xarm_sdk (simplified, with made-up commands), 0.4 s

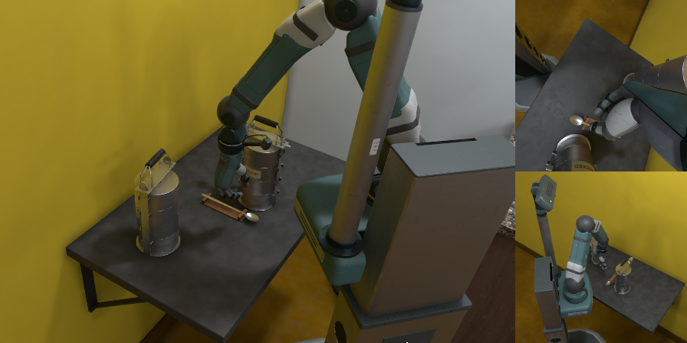R 276 284 145, 29 -52 -80, -38 70 -60, 14, tips 15 32 124, 21 61 125, 4 61 125. Base. Camera -683 583 964, 75 -27 -60, -27 -96 9
arm.set_servo_cartesian([275.5, 284.0, 144.5, -143.1, 0.2, -151.3])
arm.set_gripper_position(123)
arm.move_thumb(15.1, 32.3, 124.3)
arm.move_index(21.0, 61.4, 125.1)
arm.move_middle(3.8, 61.1, 125.3)
base.move(0.0, 0.0, 0.0)

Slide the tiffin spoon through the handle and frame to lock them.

arm.set_servo_cartesian([279.3, 251.1, 81.4, -143.1, 0.2, -136.4])
arm.set_gripper_position(125)
arm.move_thumb(15.5, 32.2, 124.2)
arm.move_index(20.9, 62.0, 125.7)
base.move(-0.1, 0.0, 0.0)
